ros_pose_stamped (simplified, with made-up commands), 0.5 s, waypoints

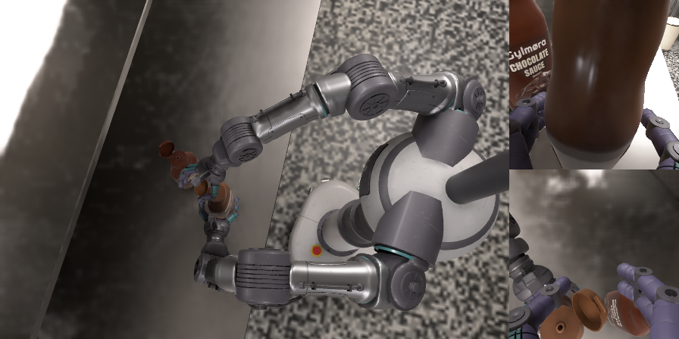R 423 175 219, 38 57 -72, 92 -32 23, 35, tips 0 -23 96, 8 23 97, -8 23 97. L 387 156 75, 33 -85 -40, -93 -36 0, 65, tips 0 39 96, 8 -37 97, -8 -37 97. Camera 245 262 999, 10 -22 -97, -92 -40 -1
right_pose: {position: {x: 0.4225, y: 0.1750, z: 0.2190}, orientation: {x: -0.732, y: -0.570, z: -0.353, w: 0.117}}
right_gripper: {position: 0.0347}
right_thumb: {thumb_x: 0.0000, thumb_y: -0.0234, thumb_z: 0.0962}
right_index: {index_x: 0.0076, index_y: 0.0225, index_z: 0.0970}
right_middle: {middle_x: -0.0076, middle_y: 0.0225, middle_z: 0.0970}
left_pose: {position: {x: 0.3872, y: 0.1558, z: 0.0747}, orientation: {x: 0.692, y: -0.472, z: 0.451, w: 0.309}}
left_gripper: {position: 0.0652}
left_thumb: {thumb_x: 0.0000, thumb_y: 0.0393, thumb_z: 0.0963}
left_index: {index_x: 0.0076, index_y: -0.0372, index_z: 0.0970}
left_middle: {middle_x: -0.0076, middle_y: -0.0372, middle_z: 0.0970}

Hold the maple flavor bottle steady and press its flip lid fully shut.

right_pose: {position: {x: 0.4254, y: 0.1753, z: 0.1945}, orientation: {x: -0.732, y: -0.570, z: -0.354, w: 0.116}}
right_gripper: {position: 0.0354}
right_thumb: {thumb_x: 0.0000, thumb_y: -0.0241, thumb_z: 0.0966}
right_index: {index_x: 0.0076, index_y: 0.0228, index_z: 0.0970}
right_middle: {middle_x: -0.0076, middle_y: 0.0228, middle_z: 0.0970}
left_pose: {position: {x: 0.3872, y: 0.1561, z: 0.0749}, orientation: {x: 0.692, y: -0.472, z: 0.451, w: 0.309}}
left_gripper: {position: 0.0521}
left_thumb: {thumb_x: 0.0000, thumb_y: 0.0337, thumb_z: 0.0963}
left_index: {index_x: 0.0076, index_y: -0.0289, index_z: 0.0969}
left_middle: {middle_x: -0.0076, middle_y: -0.0289, middle_z: 0.0969}
